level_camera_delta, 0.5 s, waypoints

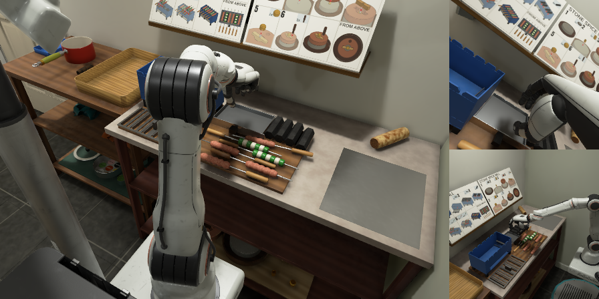R 61 644 1019, 11 96 26, 47 -28 84, 43, tips 21 34 176, 34 99 178, 9 99 177, -14 57 94, -30 55 84. Base. Camera 1678, 2 66 75, 100 -3 0

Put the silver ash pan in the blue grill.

R476540528497499498501t500500500i500501500r500500500l500500500 B500500500
